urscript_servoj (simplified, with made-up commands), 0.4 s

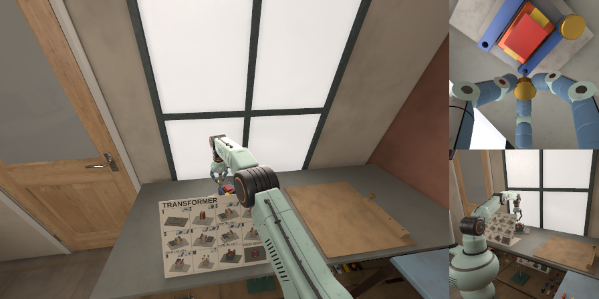R joints -12 63 37 -1 79 -110, 674 145 129, -3 -1 -100, -53 85 1, 19, tips 0 -17 147, 16 9 146, -15 8 146. Torso joints 321. Base. Camera 57 198 734, 84 -11 -53, -13 -99 0
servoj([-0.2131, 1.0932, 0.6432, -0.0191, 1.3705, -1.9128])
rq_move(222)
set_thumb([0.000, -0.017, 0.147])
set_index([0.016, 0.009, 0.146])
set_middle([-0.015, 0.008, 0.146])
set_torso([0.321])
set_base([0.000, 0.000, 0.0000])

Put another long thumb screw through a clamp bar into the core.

servoj([-0.2129, 1.0995, 0.6599, -0.0192, 1.3467, -1.9126])
rq_move(248)
set_thumb([0.000, 0.001, 0.138])
set_index([-0.004, -0.004, 0.133])
set_middle([0.006, -0.005, 0.132])
